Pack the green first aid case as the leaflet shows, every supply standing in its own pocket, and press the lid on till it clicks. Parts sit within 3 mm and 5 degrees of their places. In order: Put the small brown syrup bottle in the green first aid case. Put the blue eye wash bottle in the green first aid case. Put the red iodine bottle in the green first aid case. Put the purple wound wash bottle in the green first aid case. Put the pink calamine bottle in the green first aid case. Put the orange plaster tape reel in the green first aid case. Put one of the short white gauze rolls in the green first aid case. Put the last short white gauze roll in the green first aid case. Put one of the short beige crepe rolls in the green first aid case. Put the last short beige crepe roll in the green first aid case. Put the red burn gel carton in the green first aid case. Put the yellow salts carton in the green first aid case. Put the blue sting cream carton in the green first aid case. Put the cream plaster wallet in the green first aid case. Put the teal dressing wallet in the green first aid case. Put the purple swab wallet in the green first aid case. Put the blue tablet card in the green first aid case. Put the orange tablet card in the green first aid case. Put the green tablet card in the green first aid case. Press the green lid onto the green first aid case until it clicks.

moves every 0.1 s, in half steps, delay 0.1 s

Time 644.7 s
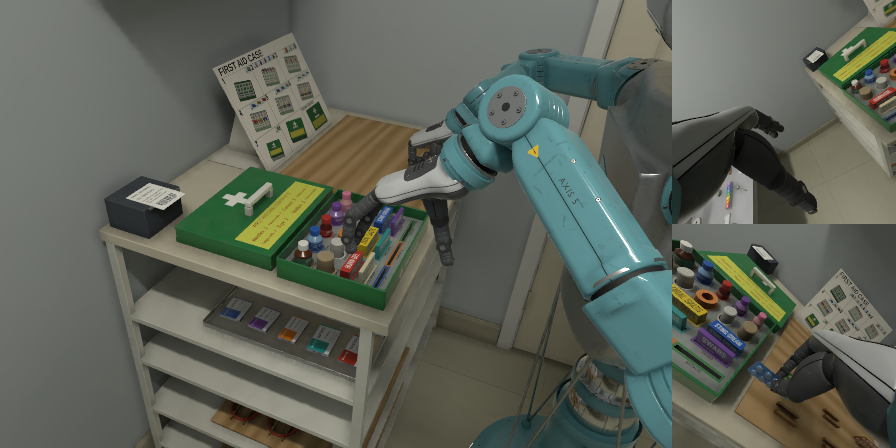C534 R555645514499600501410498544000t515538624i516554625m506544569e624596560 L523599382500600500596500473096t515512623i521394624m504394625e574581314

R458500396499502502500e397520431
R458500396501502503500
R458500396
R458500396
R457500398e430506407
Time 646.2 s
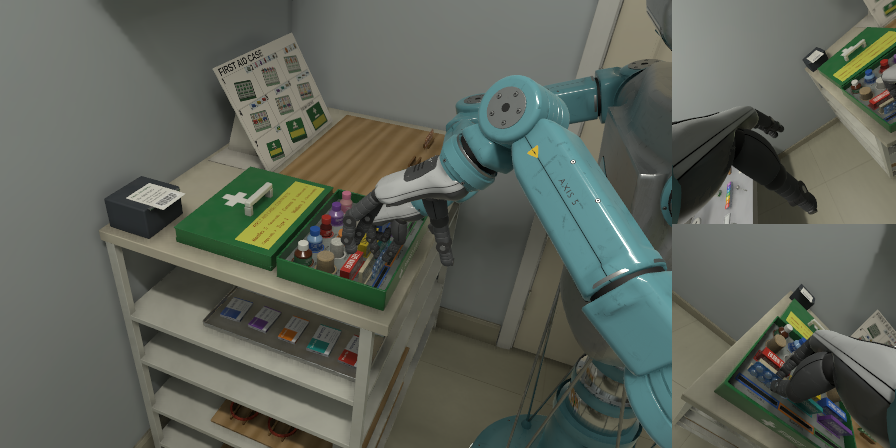C534 R528651448497600502411496546000t515538624i516554625m506544569e580605503 L523599381500600500596500473096t515512623i521394624m504394625e574582314

R500500500
hold
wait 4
R504510498499500497500
R507520497498502496500
R504522498498502496500
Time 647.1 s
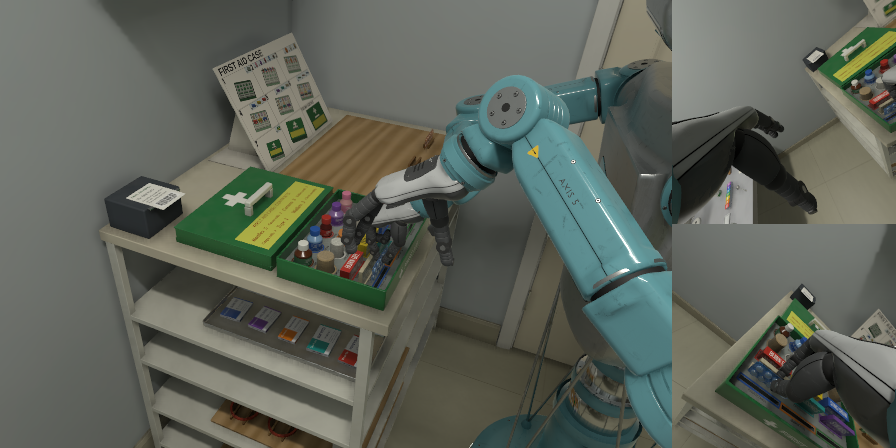C534 R528652448497600502411497546000t515538624i516554625m506544569e580605503 L523599381500600500596500473096t515512623i521394624m504394625e574582314

R499516502
R496512502
R496510502
R497508501
R500506500
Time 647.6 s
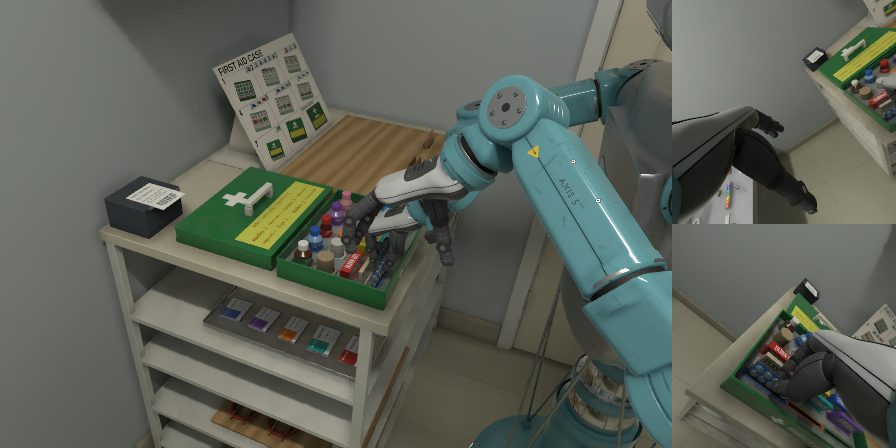C534 R528656448499600501412499547000t515538624i516554625m506544569e581608503 L523599381500600500596500473096t515512623i521394624m504394625e574582314

hold
hold
hold
R504506498505500510500
R509510497509500520500
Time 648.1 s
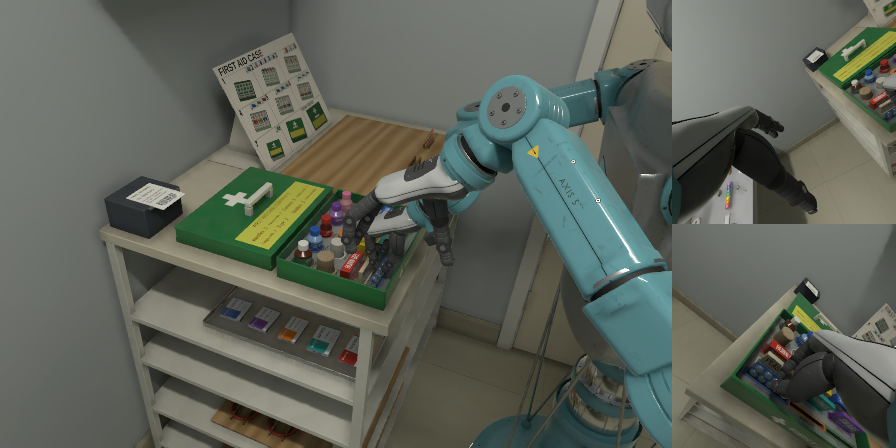C534 R528658448496600502412496547000t515538624i516554625m506544569e581608503 L523599382500600500596500473096t515512623i521394624m504394625e574582314

R508512495508500517500
R504512498505500510500
Re499498497
hold
R500500500
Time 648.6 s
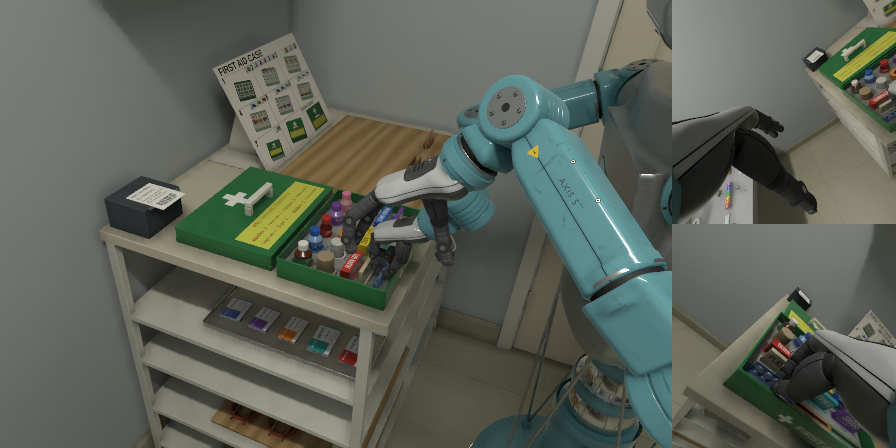C534 R529660447487599506412486546000t515538624i516554625m506544569e581609502 L523599382500600500596500473096t515512623i521394624m504394625e574582314

hold
hold
R500502500t501502500i500498500m500500499
Rt501500500i500499500m500500499
Rt500499500i500501500m500500501
Rt500498500i500501500m500500501
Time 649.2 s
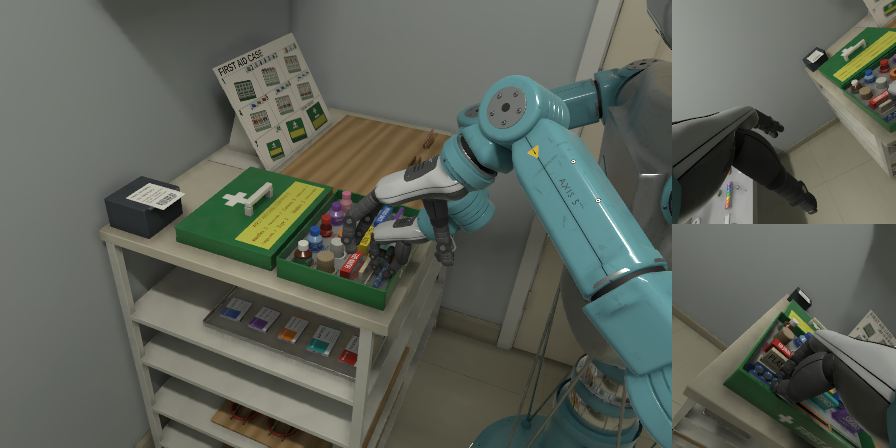C534 R529660447487599506412486546000t515538624i516555626m506544569e582610502 L523599381500600500596500473096t515512623i521394624m504394625e574582314

Rt500497500i500502500
R502494501i500502500
R504480501t500496500i500502499
R507466504
R511464524i500502500m500500501
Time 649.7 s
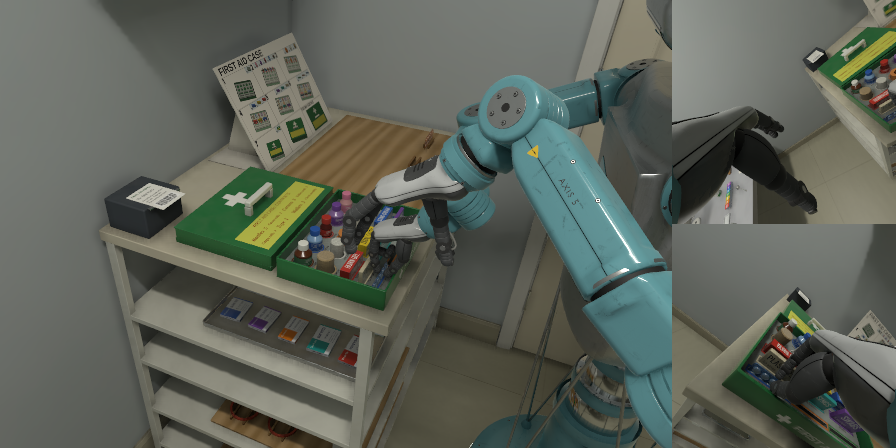C534 R529658448488599506412486546000t515535624i516557626m506544570e581609502 L523599381500600500596500473096t515512623i521394624m504394625e574582314

R518470550t500501500m500500502
R526480577t500501500m500500502e517486580
R531486596m500500502e528484597
R533492607499498497500m500500502e541488605
R534496610m500500502e553488606
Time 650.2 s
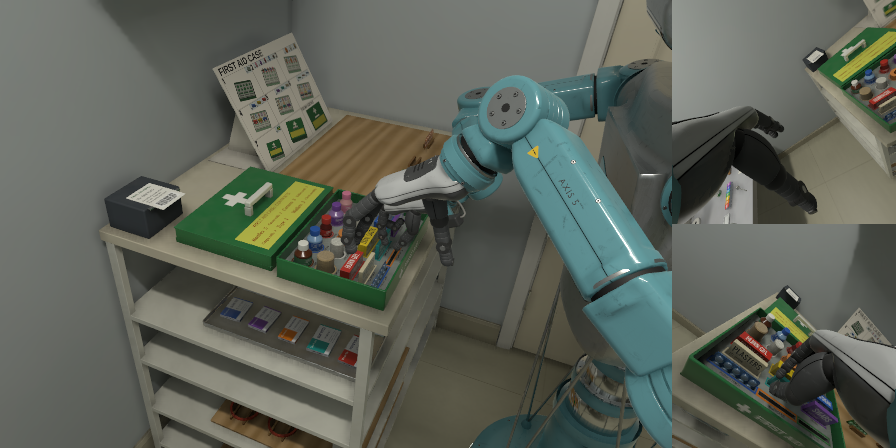C534 R535651462487599506412486546002t515535624i516559626m506544572e585605518 L523599381500600500596500472096t515512623i521394624m504394625e574582314

R532498612499500497500e563486601
R532500612501500496500m500500501e571484596
R534500610499500494500e579482592
R534500610498498496500e588478585
R532500612e596476576
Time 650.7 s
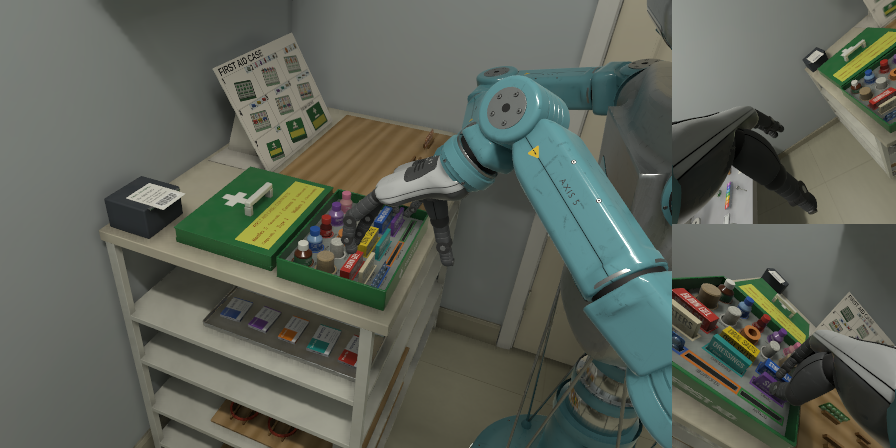C534 R544651492490599505411489545002t515535624i516559626m506543574e602602545 L523599381500600500596500472096t515512623i521394624m504394625e574582314

R534500613499500497500e601472568
R534500613499500494500
R532500612
R532500612498498496500
R532498612
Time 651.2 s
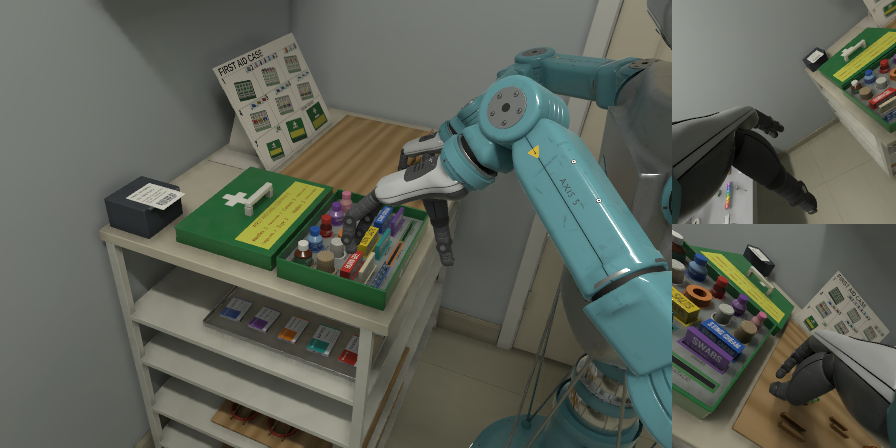C534 R553651524493600503411492544002t515535624i516559626m506543574e634593564 L523599382500600500596500472096t515512623i521394624m504394625e574581314

R532498612499498497500
R534500610499500497500
R535500611498500496500
R534500613
R532500612499498497500
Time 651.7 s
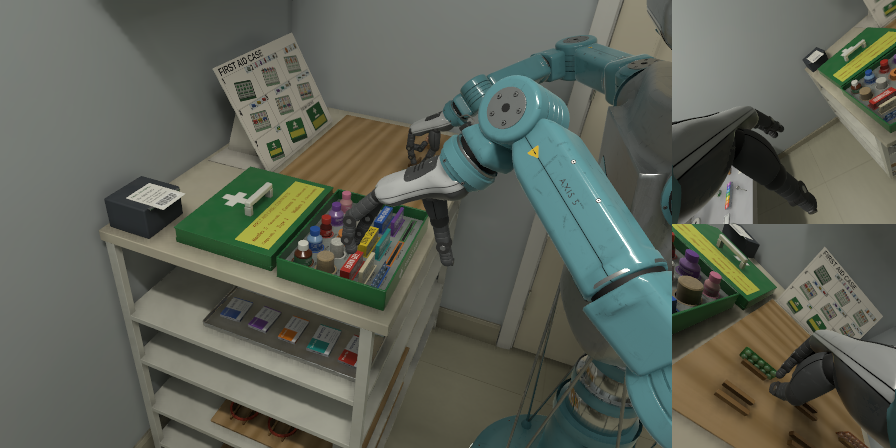C534 R561651551496600502410495543002t515535624i516559626m506543574e652588566 L523599381500600500596500473096t515512623i521394624m504394625e574581314

R532500612499498497500
R532500612
R532500612499500497500
R534500613
R534500610499498497500
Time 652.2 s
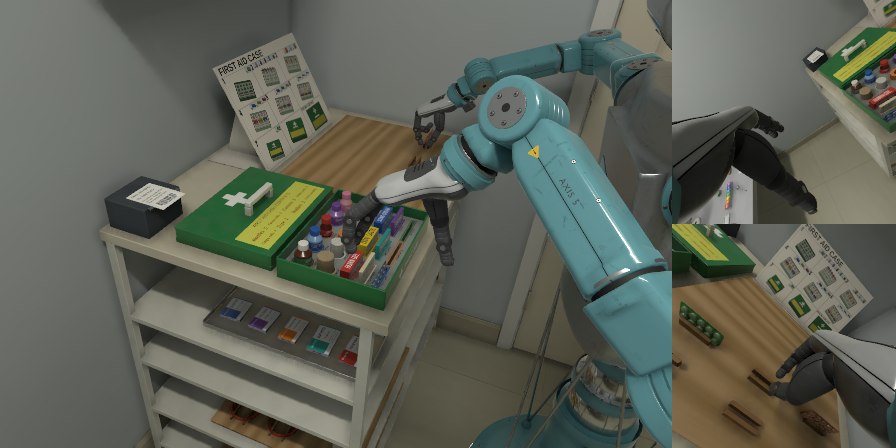C534 R570651580498600501409498542002t515535624i516559626m506543574e663584566 L523599381500600500596500473096t515512623i521394624m504394625e574581314

R533502607
R529502602
R526504588501500498500
R520508568
R513510542
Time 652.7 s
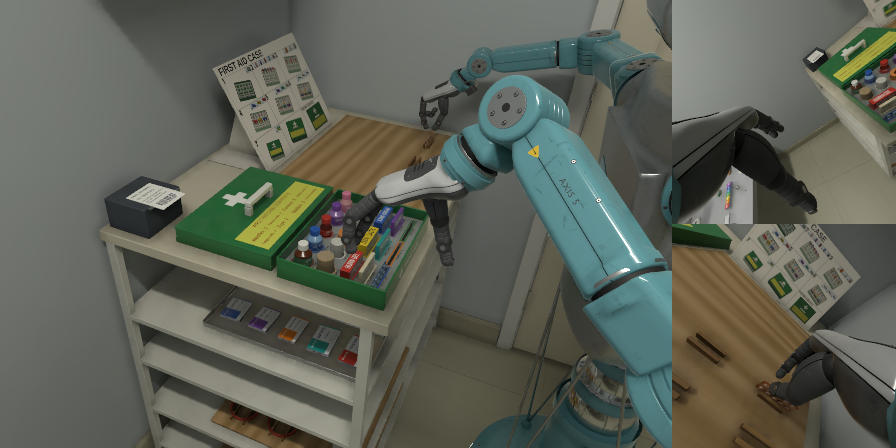C534 R579651609500600500409500542002t515535624i516559626m506543574e661585566 L523599382500600500596500473096t515512623i521394624m504394625e574581314

R506510523
R503506509
hold
hold
hold
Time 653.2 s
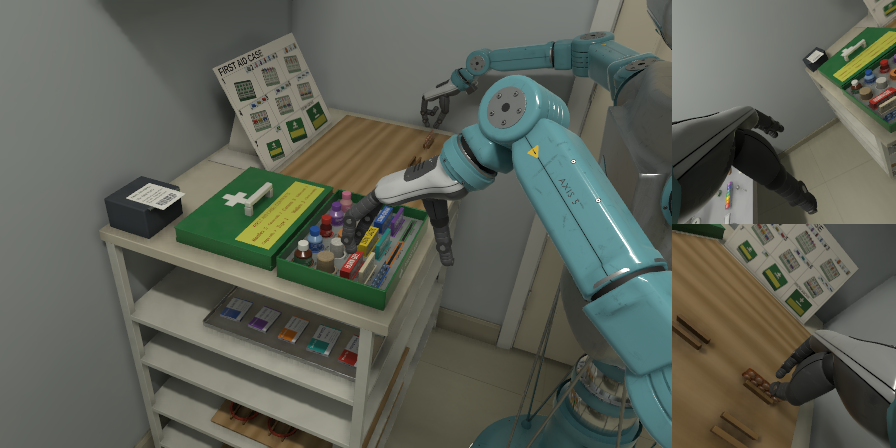C534 R580653614500600500409500542002t515535624i516559626m506543574e660586566 L523599381500600500596500473096t515512623i521394624m504394625e574581314

hold
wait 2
R501518503t500497501i499503500
R501534503498500499500
R502538501
R500528500t500499500
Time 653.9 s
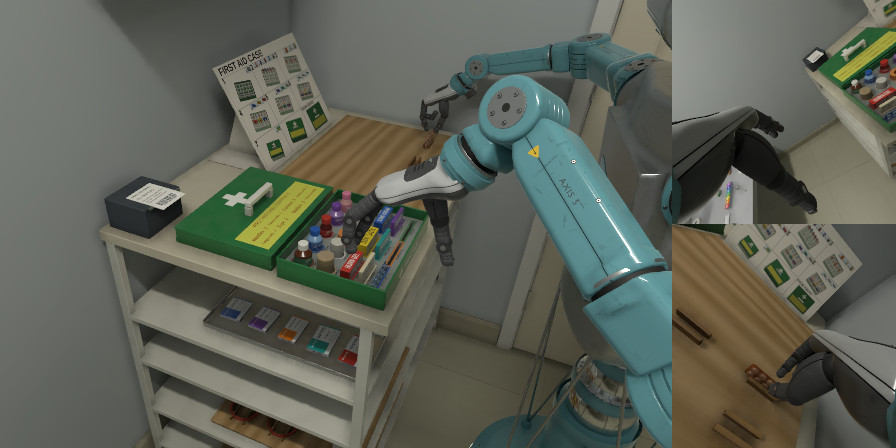C534 R580657614500600500409500542005t515532625i515561626m506544574e658587566 L523599382500600500596500473096t515512623i521394624m504394625e574581314

R500516500
R500506500
hold
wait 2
Rt500506500i501494500
hold
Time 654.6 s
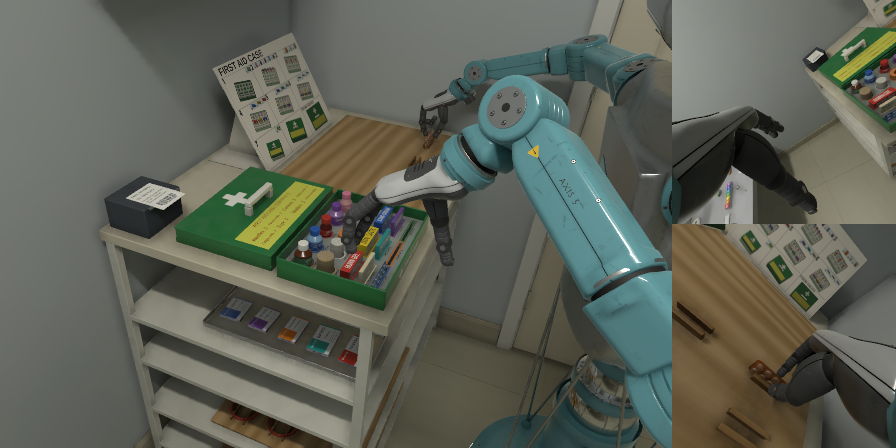C534 R580660614500600500409500542006t515532625i515561626m506544574e657588566 L523599381500600500596500473096t515512623i521394624m504394625e574581314

Rt500506500i501494500
Rt500506500i501494500
Rt500505500i501494500
Rt500502499i500497499
Rt500504498i500495498m500500498
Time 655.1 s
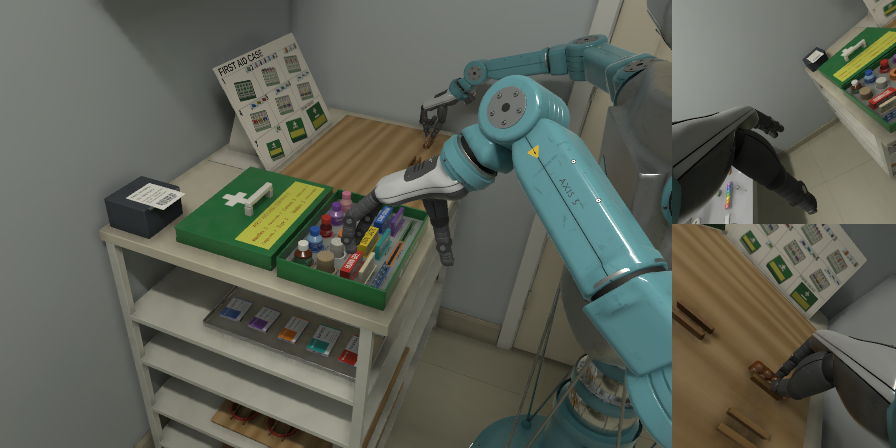C534 R580660614500600500409500542000t515538625i517555627m506544574e657588566 L523599381500600500596500473096t515512623i521394624m504394625e574581314

Rm500500497
Rt500507498i501493498m500500497
Rm500500497
hold
hold
R500484500
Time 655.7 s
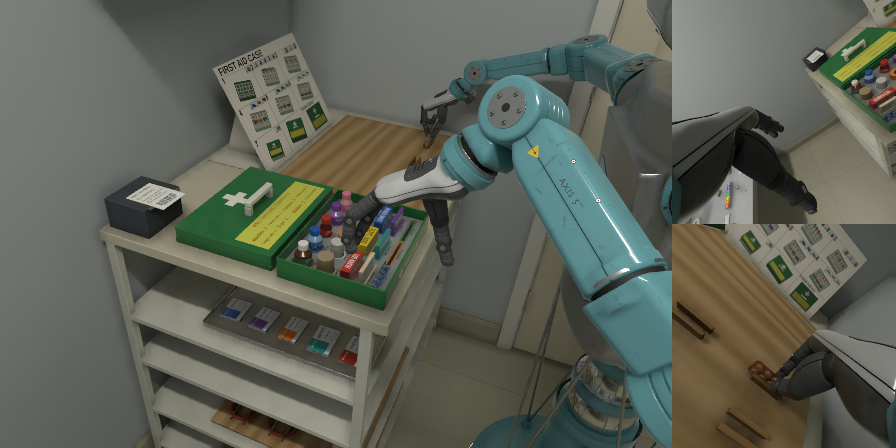C534 R580660614500600500409500542000t515539625i516554626m506544570e657588566 L523599381500600500596500473096t515512623i521394624m504394625e574581314

R499466497m500500498
R496452488
R491446473
R483450446
R476458420
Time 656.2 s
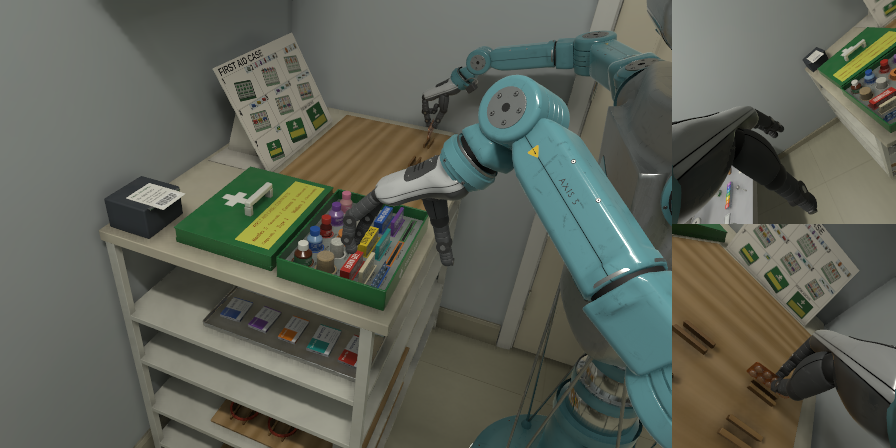C534 R579649608500600500409500542000t515539625i516554626m506544568e662585566 L523599382500600500596500473096t515512623i521394624m504394625e574581314

R471472402
R469484394
R468492391499502502500
R466496390
R466500390
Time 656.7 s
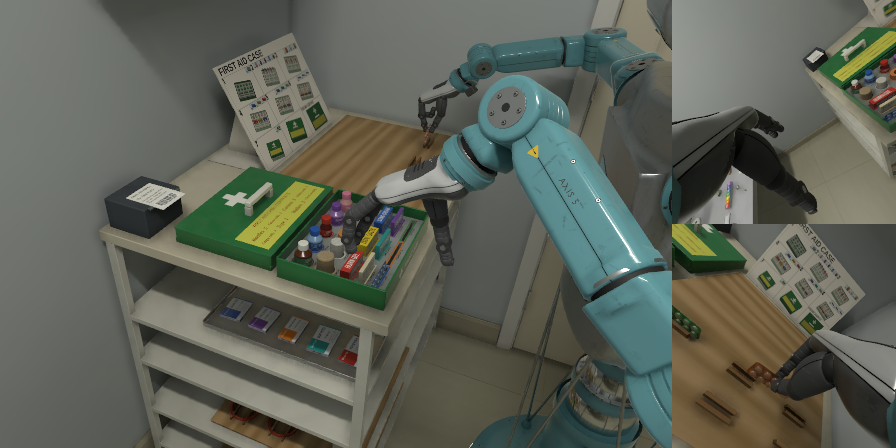C534 R571644581499600500409499542000t515539625i516554626m506544568e664583565 L523599381500600500596500473096t515512623i521394624m504394625e574581314

R466502390
R466500390500502500500
R469500389t502506499
R469500389499500502500e446516503
R468500391499500502500e432518499
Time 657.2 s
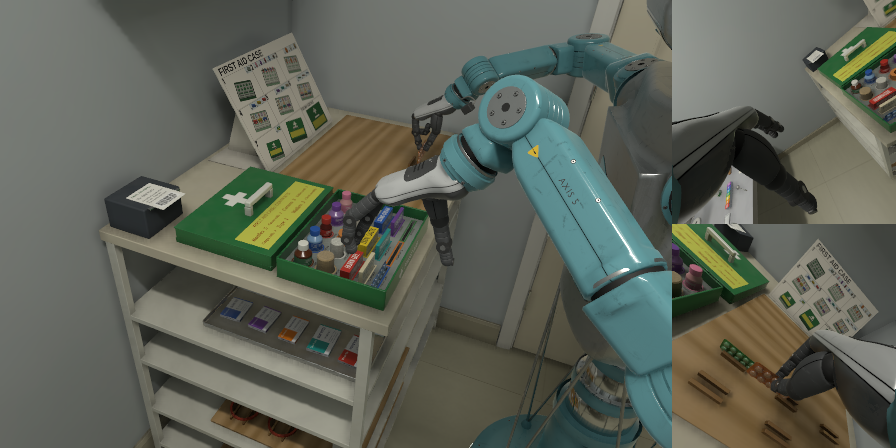C534 R562645551499600500410499543000t515539625i516554626m506544568e653588566 L523599381500600500596500473096t515512623i521394624m504394625e574582314

R465500392e418520494
R466502390500502500500
R466500390
R469500389
R468500391502500501500
